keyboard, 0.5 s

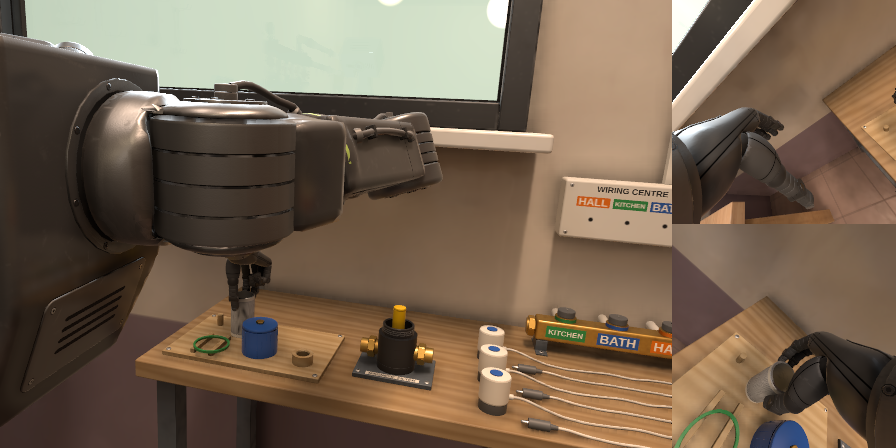R -149 319 850, 0 100 0, 25 0 97, 44, tips 12 10 105, 20 67 105, 5 65 105, -8 34 55, -18 33 50. L -371 128 874, 0 100 0, -15 0 -99, 81, tips 13 10 103, 18 -89 104, 3 -90 105, -11 -90 102, -24 -88 86. Base. Camera 387, 1 20 98, 100 -5 0

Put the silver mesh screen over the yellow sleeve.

R> x21 thumb 0 2 0 index 0 -6 0 middle 0 -2 0
